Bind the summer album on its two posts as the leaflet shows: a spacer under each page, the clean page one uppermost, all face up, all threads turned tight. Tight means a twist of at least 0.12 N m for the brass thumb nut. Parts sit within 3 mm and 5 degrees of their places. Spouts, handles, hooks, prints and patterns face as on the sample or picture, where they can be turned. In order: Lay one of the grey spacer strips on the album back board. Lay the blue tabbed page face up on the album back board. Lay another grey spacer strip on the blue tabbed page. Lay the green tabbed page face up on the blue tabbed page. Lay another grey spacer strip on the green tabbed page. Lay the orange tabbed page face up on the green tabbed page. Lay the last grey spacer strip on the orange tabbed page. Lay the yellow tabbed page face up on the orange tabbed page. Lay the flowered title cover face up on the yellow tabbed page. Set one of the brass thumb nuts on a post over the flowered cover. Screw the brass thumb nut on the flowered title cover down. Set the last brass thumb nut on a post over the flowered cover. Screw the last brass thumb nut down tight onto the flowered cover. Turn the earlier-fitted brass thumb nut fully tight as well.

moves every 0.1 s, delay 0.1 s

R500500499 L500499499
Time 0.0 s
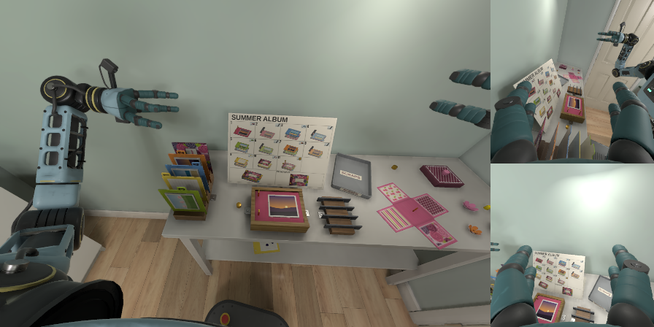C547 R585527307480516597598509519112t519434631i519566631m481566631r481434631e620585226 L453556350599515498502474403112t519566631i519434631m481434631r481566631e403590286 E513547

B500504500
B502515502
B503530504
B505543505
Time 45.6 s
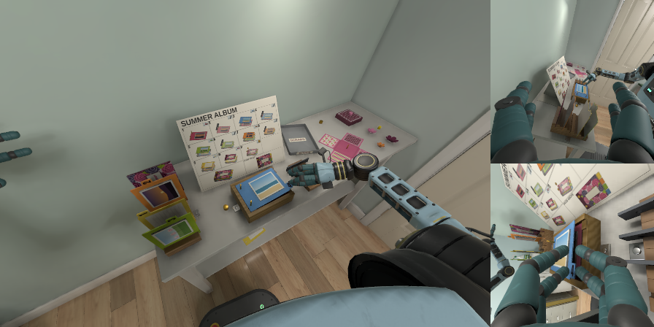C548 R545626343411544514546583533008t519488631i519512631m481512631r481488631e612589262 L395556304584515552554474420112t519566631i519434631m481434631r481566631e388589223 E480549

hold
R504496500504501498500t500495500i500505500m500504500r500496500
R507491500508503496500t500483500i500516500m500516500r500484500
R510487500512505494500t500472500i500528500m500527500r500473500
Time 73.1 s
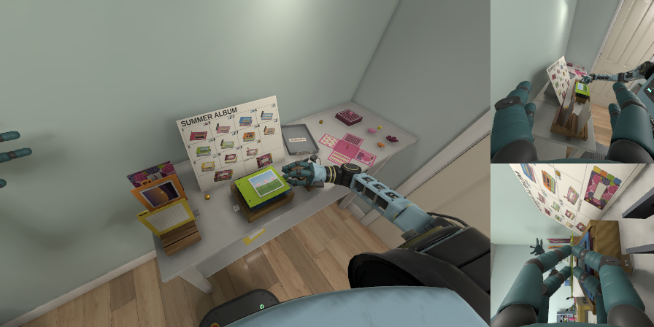C548 R540626348400504507504600504000t519493631i519506631m481507631r481493631e605594275 L395556304584515552554474420112t519566631i519434631m481434631r481566631e388589223 E480549

R502494500e498504497
Re497505497
R500499499
R500502499e495507498
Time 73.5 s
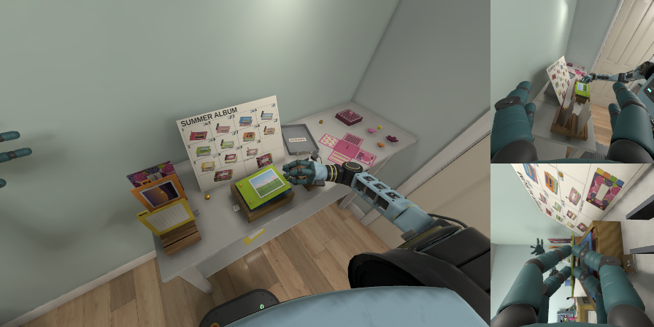C548 R541625349400504507504600504000t519493631i519506631m481507631r481493631e605595274 L395556304584515552554474420112t519566631i519434631m481434631r481566631e388589223 E480549

R499503499e493508498
R499503499e493508497
hold
R500501499
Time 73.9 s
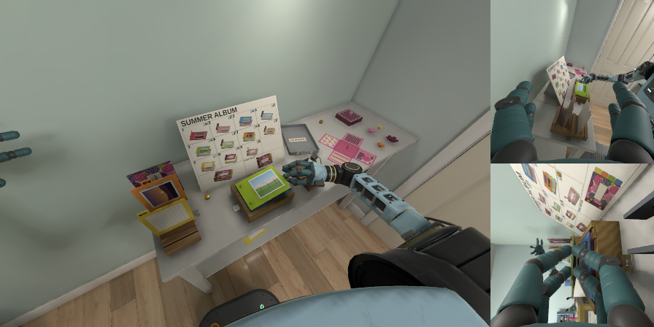C548 R540626349400504507504600504000t519493631i519506631m481507631r481493631e603597273 L395556304584515552554474420112t519566631i519434631m481434631r481566631e388589223 E480549

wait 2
Ri500496498
Rt500501499m500495498
Rt500499499i500499499m500497498r500503498
Rt500496500i500505500m500502499r500499499
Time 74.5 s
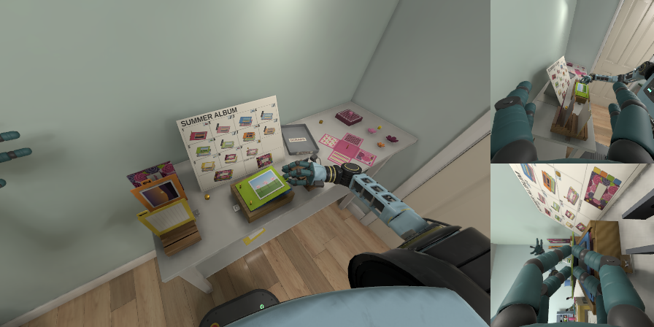C548 R540626349400504507504600504000t519492631i519506630m481507631r481492631e603598273 L395556304584515552554474420112t519566631i519434631m481434631r481566631e388589223 E480549

Rt500494501i500508501m500504500r500496500
Rm500504500r500496500
Rm500503500
R500499499501500499500t500499500
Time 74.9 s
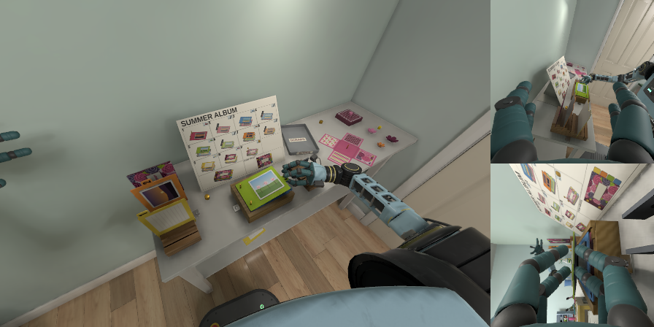C548 R540626349400504507504600504010t519486631i519513631m481511631r481489631e603598273 L395556304584515552554474420112t519566631i519434631m481434631r481566631e388589223 E480549

R500499499504500494500t500501500m500501500
R500499499507500488500i500499500
R500499499509500483500
R501498499510500481500
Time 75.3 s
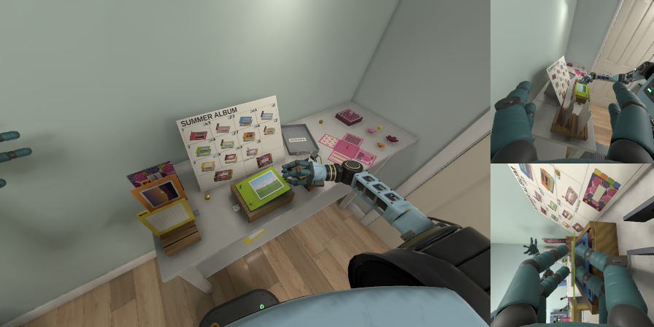C548 R540627349401515508516598510009t519487631i519513631m481512631r481488631e606595272 L395556304584515552554474420112t519566631i519434631m481434631r481566631e388589223 E480549

R503498500511500480500
R504498501511500480500
R506499502510500482500
R506499502508500486500
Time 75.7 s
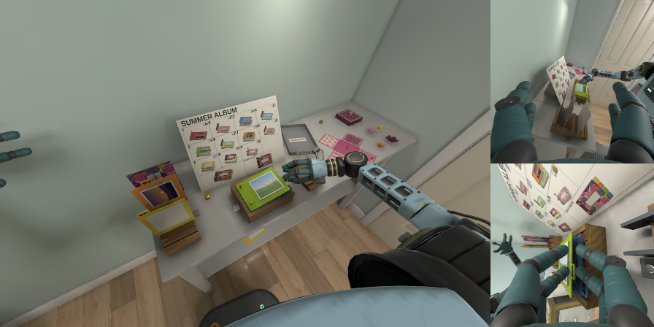C548 R541627349408537511538590522009t519487631i519512631m481512631r481488631e612587271 L395556304584515552554474420112t519566631i519434631m481434631r481566631e388589223 E480549

R505499501505500491500
R503499501
hold
hold
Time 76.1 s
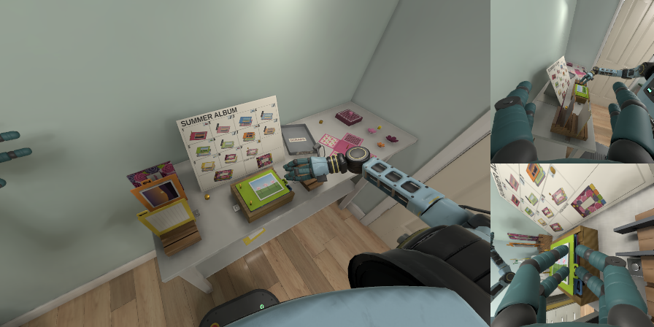C548 R543627350411543513545585526009t519487631i519512631m481512631r481488631e613584272 L395556304584515552554474420112t519566631i519434631m481434631r481566631e388589223 E480549

hold
R503495499505502498500t500495500i500506500m500506500r500494500
R507491499509503496500t500483500i500517500m500518500r500482500
R510486500513505493500t500472500i500528500m500528500r500471500
R512485501515506492500t500465500i500536500m500536500r500464500
